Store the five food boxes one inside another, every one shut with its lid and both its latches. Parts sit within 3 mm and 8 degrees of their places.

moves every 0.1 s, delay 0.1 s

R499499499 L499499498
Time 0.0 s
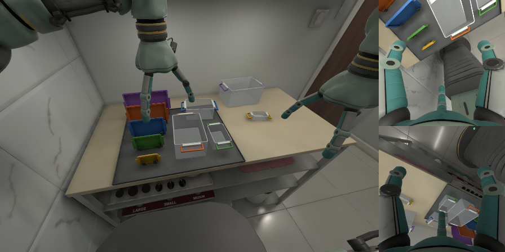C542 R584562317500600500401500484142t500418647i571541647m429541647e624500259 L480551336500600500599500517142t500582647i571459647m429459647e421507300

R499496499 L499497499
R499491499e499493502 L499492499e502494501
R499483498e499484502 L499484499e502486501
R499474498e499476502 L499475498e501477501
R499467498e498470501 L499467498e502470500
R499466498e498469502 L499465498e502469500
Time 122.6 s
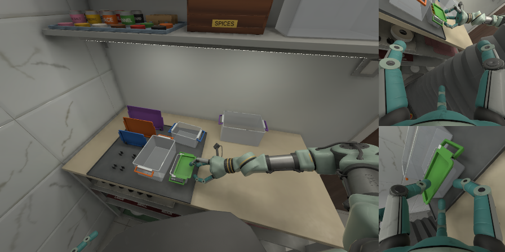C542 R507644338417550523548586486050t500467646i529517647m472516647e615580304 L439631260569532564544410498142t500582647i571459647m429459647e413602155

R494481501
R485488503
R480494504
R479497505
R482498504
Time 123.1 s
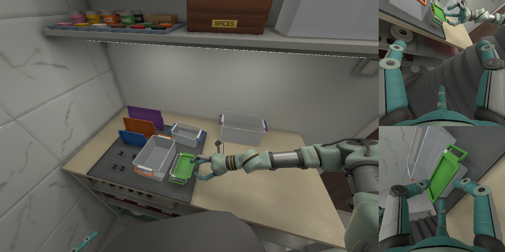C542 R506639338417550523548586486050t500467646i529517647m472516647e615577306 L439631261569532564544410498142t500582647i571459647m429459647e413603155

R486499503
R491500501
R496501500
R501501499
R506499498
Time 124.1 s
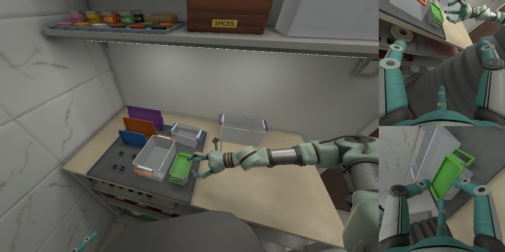C542 R505634339417550523548586487050t500467646i529517647m472516647e615575307 L439631260569532564544410498142t500582647i571459647m429459647e413602155

hold
hold
hold
hold
hold
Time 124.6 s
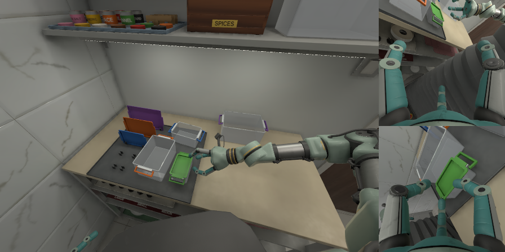C542 R506628338417550523548586486050t500467646i529517647m472516647e616570306 L439631261569532564544410498142t500582647i571459647m429459647e413602155

R499499503497502500500t500491500i507504500m492505500
R498499508494504500500t500483500i514508500m485509500
R496500515488508500500t500483500i516509500m484509500
R495501520484510500500t500489500
R494501523481512501500
R495500525480514501500
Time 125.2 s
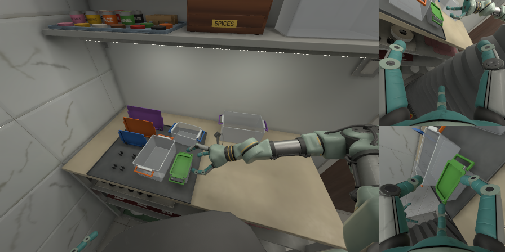C542 R505629341418552523547585477083t500450646i543525647m457525647e614568310 L439631261569532564544410498142t500582647i571459647m429459647e413602155

R495500525479514501500
R495500525479514500500
R494502525479514500500
R494505525479514500500
R494515521482512500500
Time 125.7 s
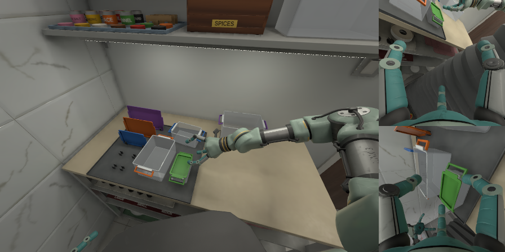C542 R503630352421558522538573444089t500447646i546526647m455526647e605559318 L439631260569532564544410498142t500582647i571459647m429459647e413602155

R494525516487510500500
R492531508492506500500
R490530502
R486520499
R484510498
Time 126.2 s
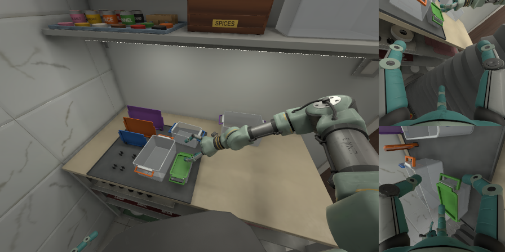C542 R500639358424562520530561427090t500447646i546526647m454526647e595557324 L439631260569532564544410498142t500582647i571459647m429459647e414602154

R486503498
R490499498
R495496499
R498493500
R500489500
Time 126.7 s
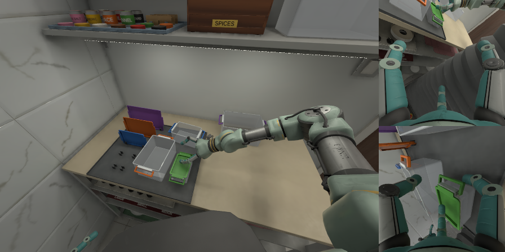C542 R495642358424562520530561427090t500447646i546527647m454526647e593564324 L439631260569532564544410498142t500582647i571459647m429459647e414602154

R501486500i499500500
R501482500
R500481499
R499482496
R499484493
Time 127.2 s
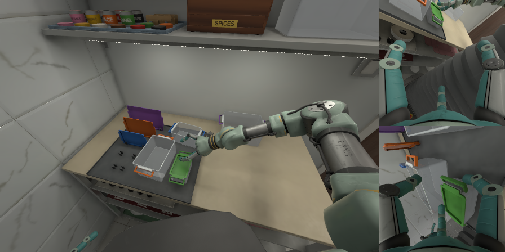C542 R495637359424561521530562427090t500447646i546527647m454526647e593560325 L439631260569532564544410498142t500582647i571459647m429459647e414602154

R498487492e509505495
R498491492
R499495493
R500497495
hold
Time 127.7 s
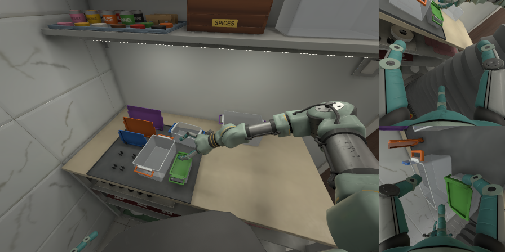C542 R494632356424562520530561427090t500447646i546527647m454526647e596560323 L439631260569532564544410498142t500582647i571459647m429459647e414602154

R500498498
R500494502
R501489505501499500500
R502485502505496499500
R501484495510493497500
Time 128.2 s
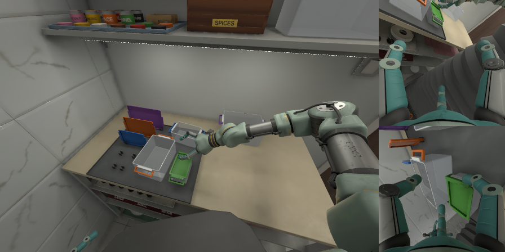C542 R494631357424561520530562427090t500447646i546527647m454526647e596559323 L439631260569532564544410498142t500582647i571459647m429459647e413602154

R500487486514489496500
R500490480517486495500
R499492477519485495500
R499493476519485495500
R499495482514489497500
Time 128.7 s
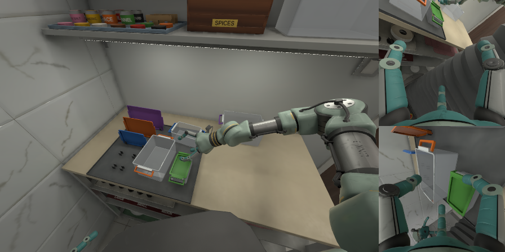C542 R495626352424562520543571444090t500447646i546527647m454526647e599557322 L439631260569532564544410498142t500582647i571459647m429459647e414602154

hold
hold
hold
R500499499
hold
R500498495503497499500
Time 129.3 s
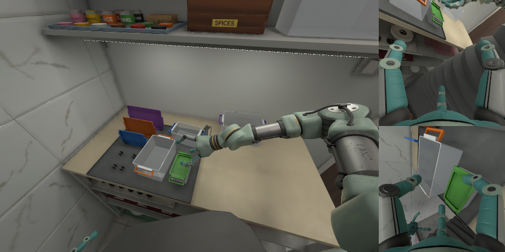C542 R494625348424561521550576458090t500447646i546527647m454526647e601559320 L439631260569532564544410498142t500582647i571459647m429459647e414602154

R499498488509493497500
R499497481514488496500
R498498477518486495500
R498498476519485495500
R498500475520484495500
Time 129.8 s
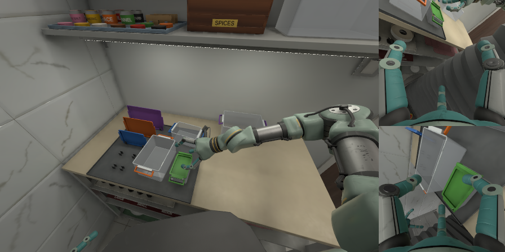C542 R494625344424562520556578472090t500447646i546527647m454526647e602560320 L439631260569532564544410498142t500582647i571459647m429459647e414602154

R498501475520484495500
R499503475520484495500
R498504476519484495500
R499506476519485495500
R498506476519485495500
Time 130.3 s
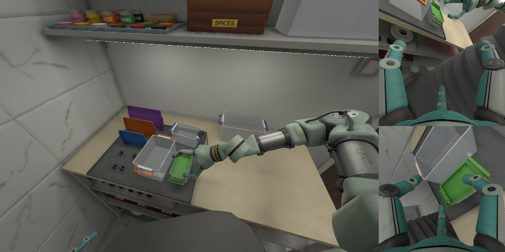C542 R493626335424561521564577507090t500447646i546527647m454526647e603564319 L439631260569532564544410498142t500582647i571459647m429459647e414602155

R498507475519484495500
R498511476519484495500
R498517478518485495500
R498526484515488496500
R497535491e494532496
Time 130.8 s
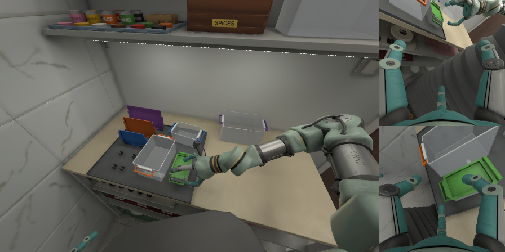C542 R492630326424562521564566539090t500447646i546527647m454526647e602568319 L439631260569532564544410498142t500582647i571459647m429459647e413602155

R494534500
R489525506
R486512509
R486504508
R490499506
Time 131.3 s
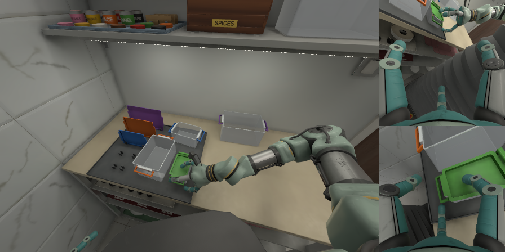C542 R489641325424561520562561548090t500447646i546527647m454526647e598577319 L439631260569532564544410498142t500582647i571459647m429459647e413602155

R494497503
R498494501501500500500
R500491499
R500487497
R500484497
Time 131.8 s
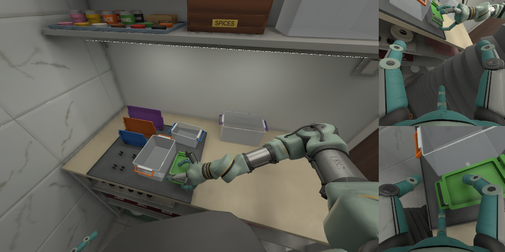C542 R487641327424562521563561548090t500447646i546527647m454526647e596577321 L439631260569532564544410498142t500582647i571459647m429459647e414602155

R500482497
R501481499
R502483503
R502485506
R502490507
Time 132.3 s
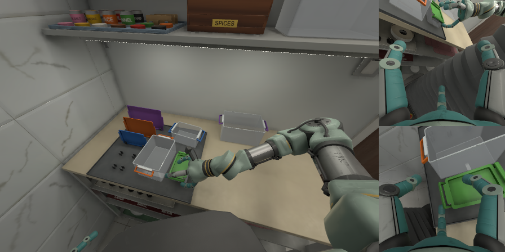C542 R487634327424561521563561549090t500447646i546527647m454526647e596572322 L439631260569532564544410498142t500582647i571459647m429459647e414602155

R502493506
hold
hold
R501498499
R500497497
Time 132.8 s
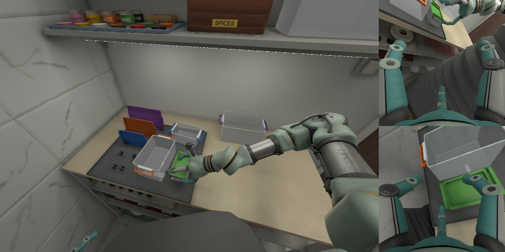C542 R487632329424561521562561549090t500447646i546527647m454526647e596568322 L439631260569532564544410498142t500582647i571459647m429459647e414602155

R499493494
R498486491
R498484490
hold
hold
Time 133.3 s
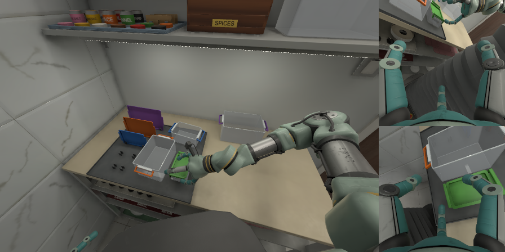C542 R487629327424561521562561549090t500447646i546527647m454526647e596567322 L439631260569532564544410498142t500582647i571459647m429459647e414602155

hold
hold
hold
R500496502498504498500
R501493505497509495500
R501488509494516492500
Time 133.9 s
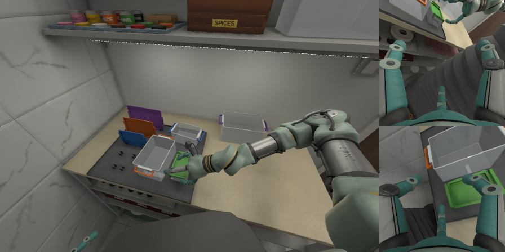C542 R486628327425562522564561547090t500447646i546527647m454526647e596566323 L439631260569532564544410498142t500582647i571459647m429459647e413602155

R501485512493521489500
R500483515492525487500
R501482517491527486500
R501483520491529486500
R502484523492530487500
